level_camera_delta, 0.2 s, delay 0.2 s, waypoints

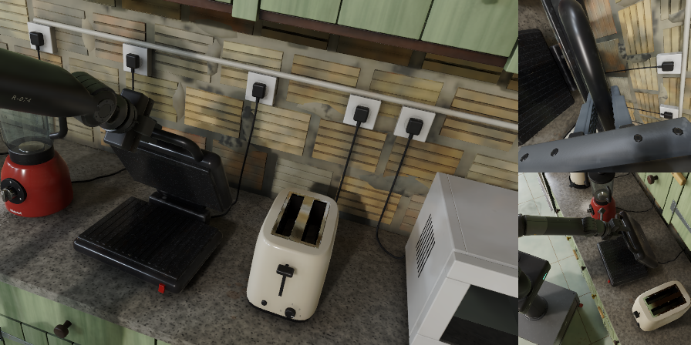R -178 392 783, 30 58 75, 22 -81 54, 22. Camera 1538, 7 50 86, 99 -14 0

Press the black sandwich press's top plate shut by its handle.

R471562425490500503494
